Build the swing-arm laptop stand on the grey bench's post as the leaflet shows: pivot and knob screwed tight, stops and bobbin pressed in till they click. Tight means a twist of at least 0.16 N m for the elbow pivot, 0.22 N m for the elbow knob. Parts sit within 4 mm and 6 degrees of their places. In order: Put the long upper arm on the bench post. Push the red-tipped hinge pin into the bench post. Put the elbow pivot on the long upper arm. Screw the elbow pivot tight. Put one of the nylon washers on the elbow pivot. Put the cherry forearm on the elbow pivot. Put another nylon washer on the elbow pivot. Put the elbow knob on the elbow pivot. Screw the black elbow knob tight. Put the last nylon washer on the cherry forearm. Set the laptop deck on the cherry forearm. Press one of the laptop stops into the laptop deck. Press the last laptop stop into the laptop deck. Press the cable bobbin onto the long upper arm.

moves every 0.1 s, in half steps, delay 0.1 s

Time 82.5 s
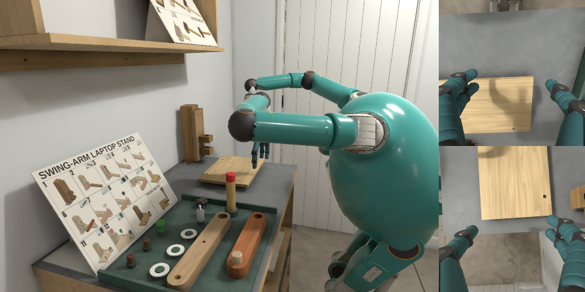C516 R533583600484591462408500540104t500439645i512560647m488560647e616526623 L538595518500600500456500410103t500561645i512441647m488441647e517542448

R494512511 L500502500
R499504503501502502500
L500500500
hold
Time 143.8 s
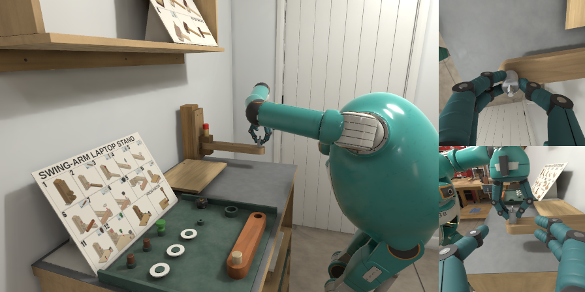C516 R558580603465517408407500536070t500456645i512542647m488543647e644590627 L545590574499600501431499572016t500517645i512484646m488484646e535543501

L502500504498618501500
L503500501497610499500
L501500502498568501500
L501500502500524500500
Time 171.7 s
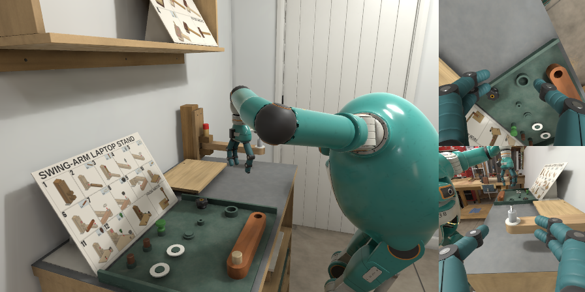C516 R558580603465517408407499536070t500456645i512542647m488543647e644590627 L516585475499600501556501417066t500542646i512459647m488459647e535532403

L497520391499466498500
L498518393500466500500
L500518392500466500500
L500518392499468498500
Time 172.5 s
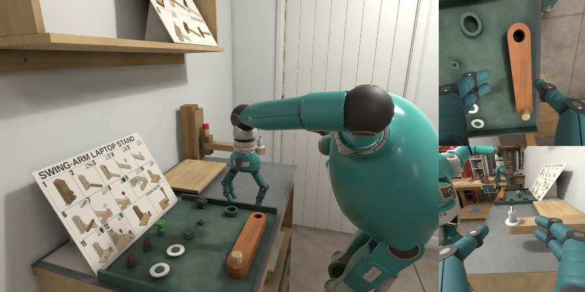C516 R558580603465517408407500536070t500456645i512542647m488543647e644590627 L516593431500600500588500452066t500542646i512459647m488459647e567522381

L500510435500480500500
L499506461500488500500
L500504483
hold
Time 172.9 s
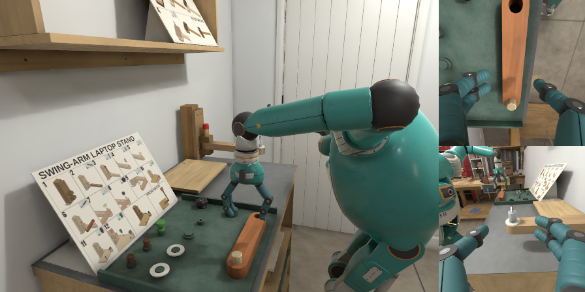C516 R558580603465517408407500536070t500456645i512542647m488543647e644590627 L516595418500600501593500464066t500542646i512459647m488459647e576520379

L500500500
hold
L500502500t500497500i500503500m500503500
L501512502t500495500i500504500m500504500
L501526502498498501500t500498500i500502500m500502500
L503550501t500493499i500505499m500505499
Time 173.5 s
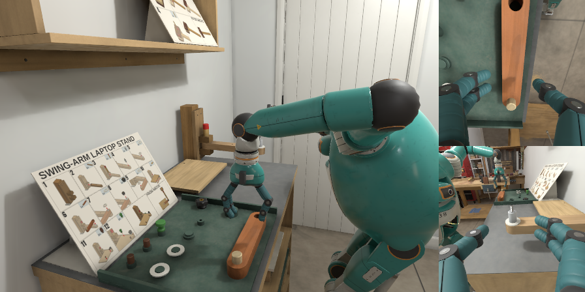C516 R558580603465517408407500536070t500456645i512542647m488543647e644590627 L516596418500600500593500464061t500540646i512461647m488461647e576520379

L503566503t500501500i500500499m500500499
L503568503i500499500m500499500
L501560502500500500500t500503500
L500546500t500501500
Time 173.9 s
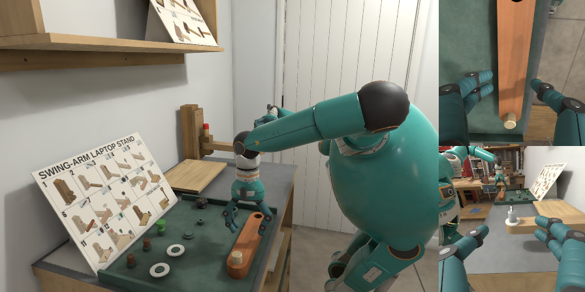C516 R558580603465517408407500536070t500456645i512542647m488543647e644590627 L516610419500600499594500465059t500539645i512462646m488463646e570521380

L500532500
L500514500
hold
L502500499
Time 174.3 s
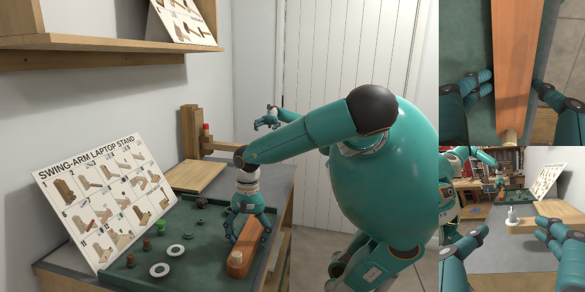C516 R558580603465517408407500536070t500456645i512542647m488543647e644590627 L516616419500600499594500465060t500539645i512462646m488462646e569522381

Lt500496500i500504500m500504500
Lt500488500i500512500m500512500
Lt500488500i500512500m500512500
Lt500497500i500503500m500503500
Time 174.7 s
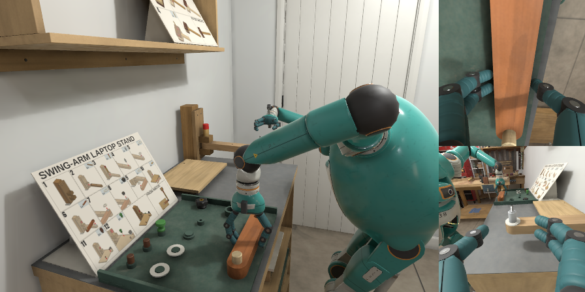C516 R558580603465517408407500536070t500456645i512542647m488543647e644590627 L516616419500600499594500465052t500535646i512466647m488466647e569522381

Lt500487497i500509498m500509498
Lt500476491i500518495m500518495
Lt500470488i500522493m500522493
Lt500472489i500522493
Lt500470489i500525493m500525493
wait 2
L498488501
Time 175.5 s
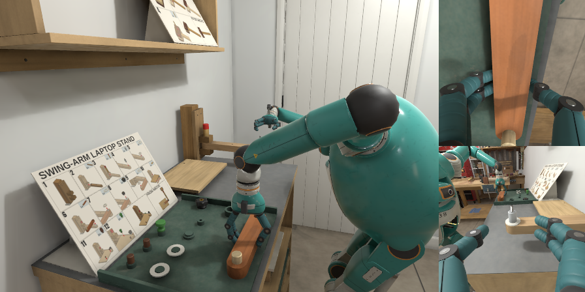C516 R558580603465517408407500536070t500456645i512542647m488543647e644590627 L517616419500600499594500465044t500530645i512469646m488469646e569522381

L498472501
L500454504
L499440509
L499438524e507504495
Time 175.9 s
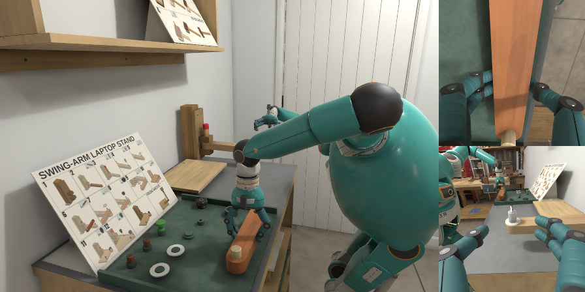C516 R558580603465517408407500536070t500456645i512542647m488543647e644590627 L516609419500600499594500465044t500530645i512469646m488469646e572521380

L496442545
L494448569
L494454587
L494456597
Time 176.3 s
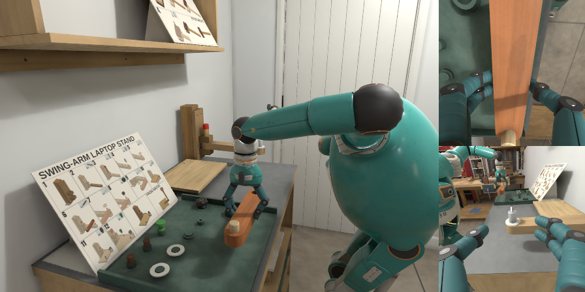C516 R558580603465517408407500536070t500456645i512542647m488543647e644590627 L515597431500600499594500465044t500530645i512469646m488469646e565523382

L495456599
L495458599501500502500
L497460598
L500462597
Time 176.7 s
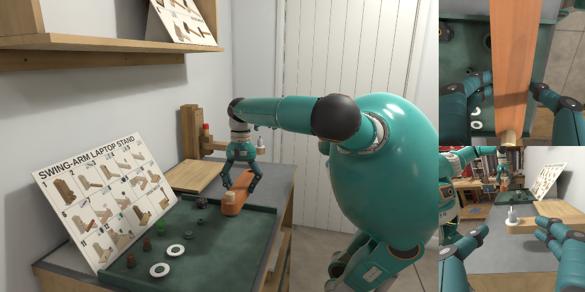C516 R558580603465517408407500536070t500456645i512542647m488543647e644590627 L514589450500600499594500465044t500530645i512469646m488469646e553527387

L504464600
L508468600
L511470601e432506582
L515474602e441500589
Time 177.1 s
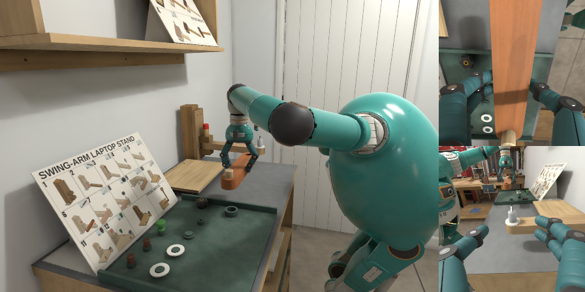C516 R558580603465517408407500536070t500456645i512542647m488543647e644590627 L515581474500600499594500465044t500530645i512469646m488469646e532532407

L518478603501500502500
L523484601
L526480602503502501500
L530488600
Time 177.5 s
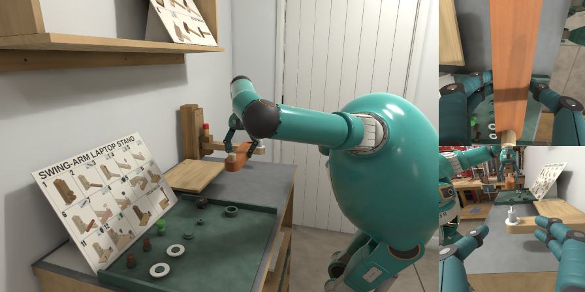C516 R558580603465517408407500536070t500456645i512542647m488543647e644590627 L518577494499600499594500465044t500530645i512469646m488469646e524532422

L532490599
L534490599e489490600
L534490600501500502500e497486598
L534490599
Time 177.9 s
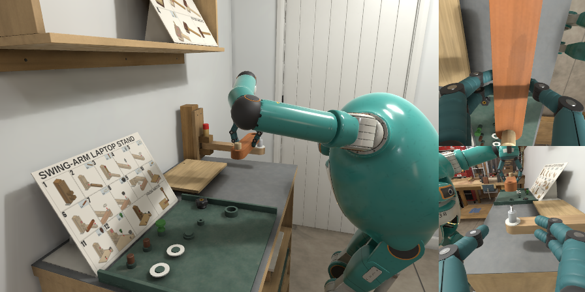C516 R558580603465517408407500536070t500456645i512542647m488543647e644590627 L526574519499600499593500464044t500530645i512469646m488469646e519531451

L533490597
L530492589
L526494580
L518508555
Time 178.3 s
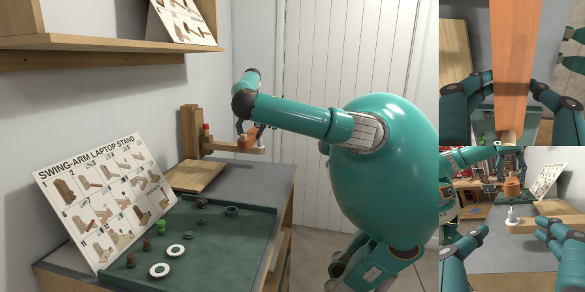C516 R558580603465517408407500536070t500456645i512542647m488543647e644590627 L532573540499600499593501464044t500530645i512469646m488469646e522530471

L510520530
L505526511
L502522504
L500514500
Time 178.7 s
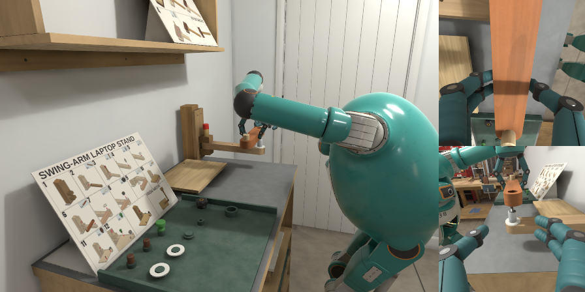C516 R558580603465517408407500536070t500456645i512542647m488543647e644590627 L534577546499600499593501464044t500530645i512469646m488469646e522532475

hold
hold
hold
R502494488
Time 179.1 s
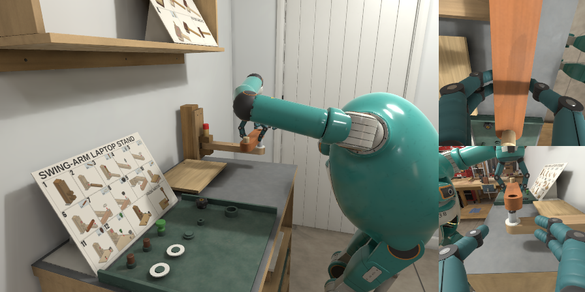C516 R558580603465517408407500536070t500456645i512542647m488543647e644590627 L534579546499600500593501464044t500530645i512469646m488469646e522533475

R505488474 L502500499
R506476452 L502502499
R509466432 L502502499503502501500
R512462422 L502502499
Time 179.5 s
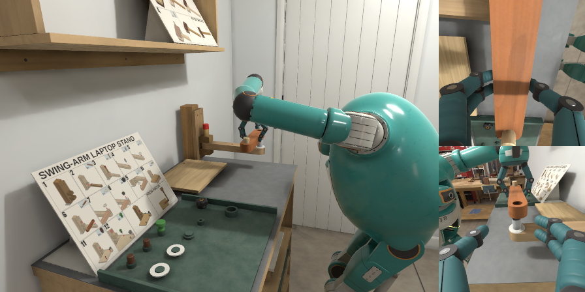C516 R559576593465517408407500536070t500456645i512542647m488543647e647591627 L534579546499600500593501463044t500530645i512469646m488469646e522533474

R510464423 L504504498
R507480437 L504504498
R502498456 L502504499
R497508471 L502502499
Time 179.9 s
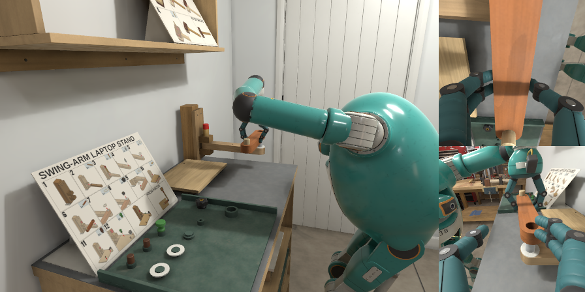C516 R560571580465518408407500536070t500456645i512542647m488543647e649592627 L535580546498600501593502463044t500530645i512469646m488469646e521534474

R494512481
R496510491
L500500500
hold
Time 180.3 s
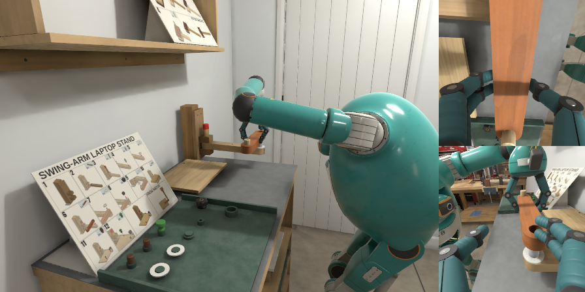C516 R560573577465517408407500536070t500456645i512542647m488543647e648594626 L535581546498600501593502463044t500530645i512469646m488469646e521534474

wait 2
R500502500
R500504500 L500502500
R500506500 L500504500
R500506500 L501506497
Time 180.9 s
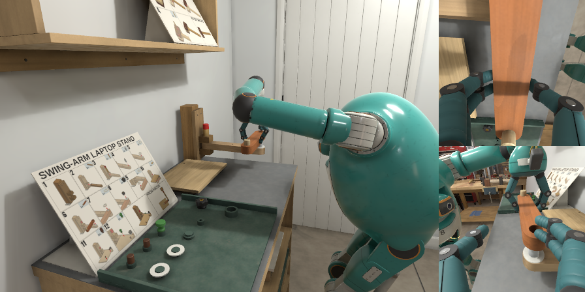C516 R560574577465517408407500536070t500456645i512542647m488543647e649594625 L535581546498600501593502463044t500530645i512469646m488469646e521535474

R500506500 L502504499
R500508500 L500504500
R500508500 L500506500
R500508500 L500508500
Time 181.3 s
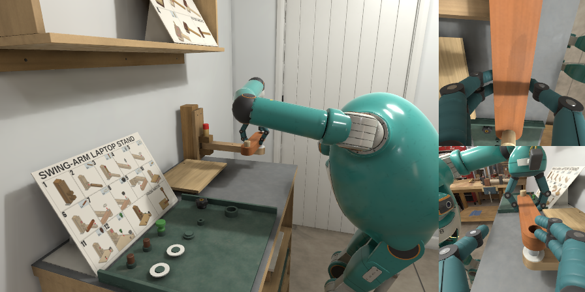C516 R559575577465517408407500536070t500456645i512542647m488543647e649595625 L535583545498600501593502463044t500530645i512469646m488469646e521535474

R502508499 L500508500
R502510499 L500508500
R501510502 L501508502
R501510502 L503508501e501496502
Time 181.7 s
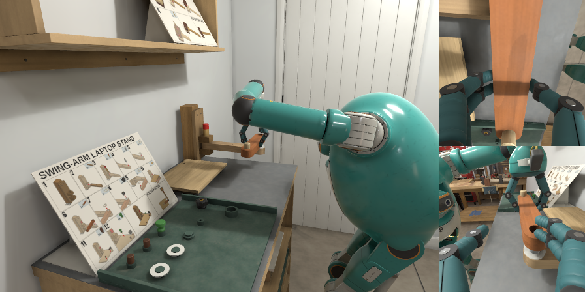C516 R560577577465517408407500536070t500456645i512542647m488543647e649596625 L535585545498600501593502463044t500530645i512469646m488469646e521537474

R502510504 L503508501500498500500
R502510504 L503506503
R500508504 L504506505500498500500
R502510504 L504508505
